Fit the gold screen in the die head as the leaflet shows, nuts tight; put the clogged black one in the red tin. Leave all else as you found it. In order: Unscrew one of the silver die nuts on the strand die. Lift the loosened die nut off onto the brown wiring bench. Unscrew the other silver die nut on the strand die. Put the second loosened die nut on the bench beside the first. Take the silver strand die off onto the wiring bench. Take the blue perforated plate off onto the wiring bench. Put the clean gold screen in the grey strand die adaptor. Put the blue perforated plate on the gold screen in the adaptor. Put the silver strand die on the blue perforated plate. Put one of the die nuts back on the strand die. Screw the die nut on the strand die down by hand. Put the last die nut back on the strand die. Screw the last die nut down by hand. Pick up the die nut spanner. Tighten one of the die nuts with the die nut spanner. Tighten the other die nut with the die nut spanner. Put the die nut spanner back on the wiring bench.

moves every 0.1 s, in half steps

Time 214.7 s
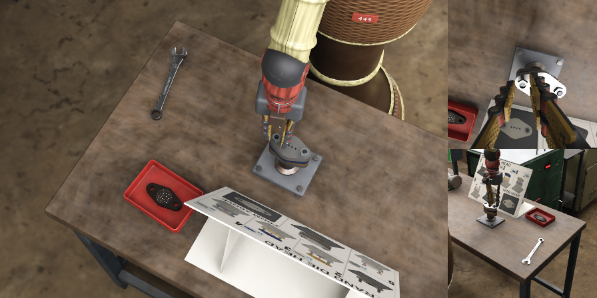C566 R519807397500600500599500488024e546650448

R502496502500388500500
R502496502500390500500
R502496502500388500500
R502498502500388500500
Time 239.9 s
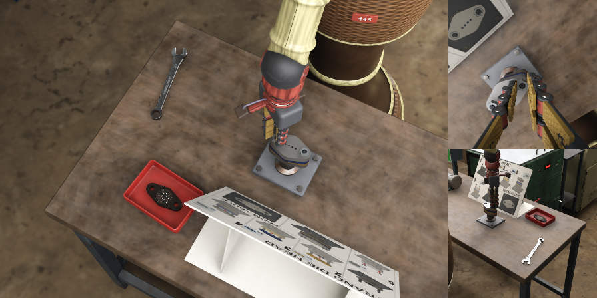C566 R520808397501600500468500595016e545651448

R500496502500620502493
R500496502500618500500
R500496502500620500500
R500496502500620500500
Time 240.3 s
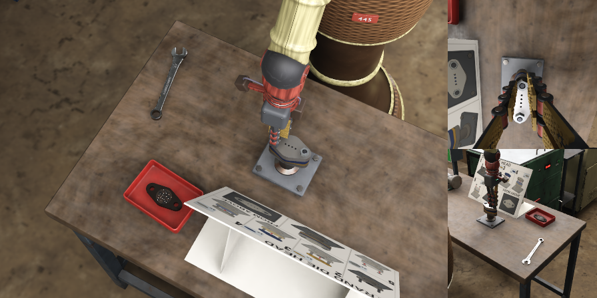C566 R520808397500600500549500587016e545651448

R502496502500620500500
R502496502500618500500
R502496502500618500500
R502496504500620500500
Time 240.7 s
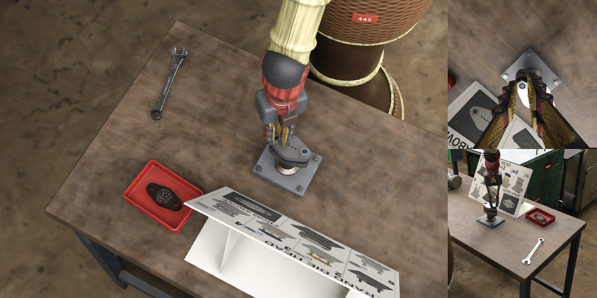C566 R519808397500600500597500522016e545651448

R502496504500620500500
R502496504500620500500
R502496504500618500500
R502496504500620500500
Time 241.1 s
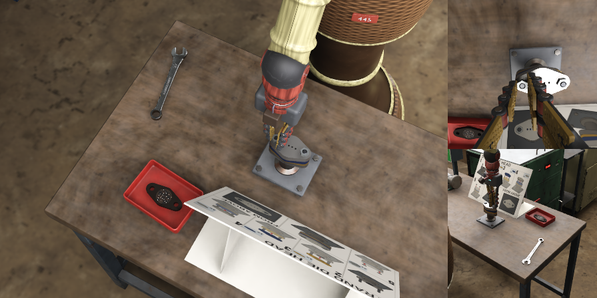C566 R519808397500600500582500442016e545651448

R502496502500620500500
R502496502500620500500
R502496502500618500500
R502496502500618500500
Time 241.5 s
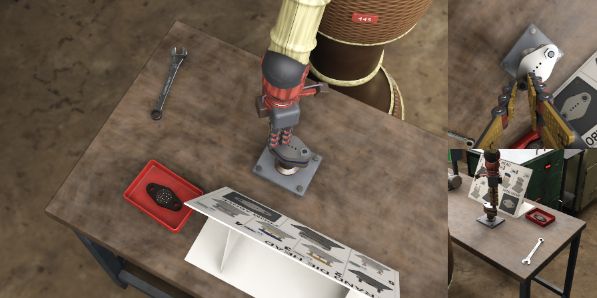C566 R519809397500600500512500401016e545651448

R502496502500620500500
R502496502500620500500
R502496502500620500500
R502496502500618500500
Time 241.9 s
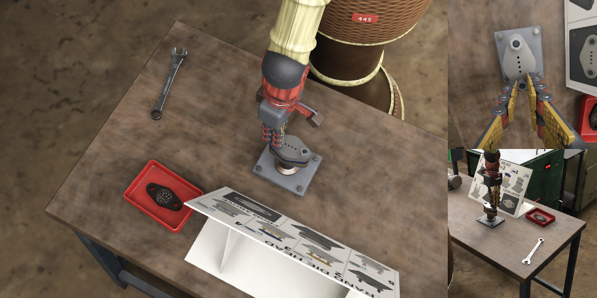C566 R519809397500600500434500425016e545651448

R502496502500618500500
R502496502500620500500
R502496502500620500500
R502496502500612500500
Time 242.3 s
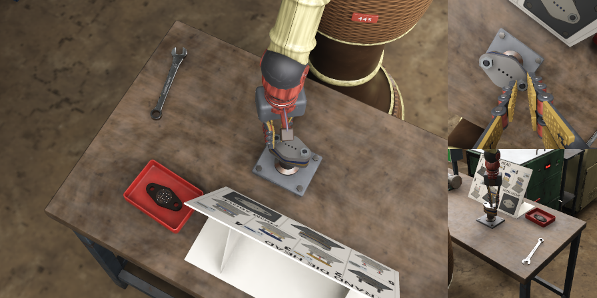C566 R519809397500600500401500488016e545651448

R502496502500572500500
R502496502500530500500
hold
hold
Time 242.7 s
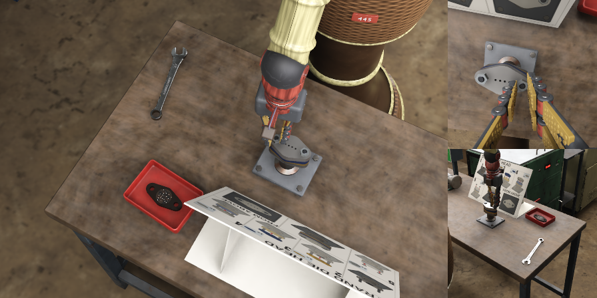C566 R519809397500600500405500530016e545651448

R502496502500498500510
R502496502500490500507
R502496502500454500500
R502496502500414500500
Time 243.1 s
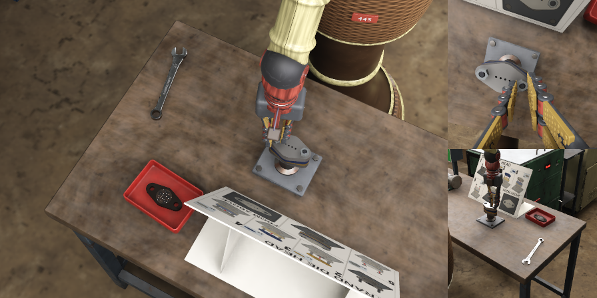C566 R519809397500600500402500518017e545651448

R502496502500392500500
R502496500500388500500
R502498500500388500500
R502498502500388500500
